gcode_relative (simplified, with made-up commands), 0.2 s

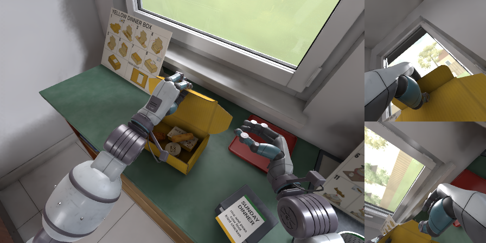R 942 -102 935, 35 94 -5, 92 -35 -18, 31, tips 22 33 153, 30 84 154, 6 83 154. L 967 118 988, 92 -14 -36, -35 6 -93, 0, tips 23 -52 151, 30 -73 156, 5 -72 157. Base. Camera 553 -39 1347, 61 23 -76, 41 -91 6

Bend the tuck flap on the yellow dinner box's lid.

T1 G91 G1 X0.0 Y0.0 Z0.0 A0.0 B0.0 C0.0 S30.4
T2 G91 G1 X0.0 Y0.0 Z0.0 A0.0 B0.0 C0.0 S0.5
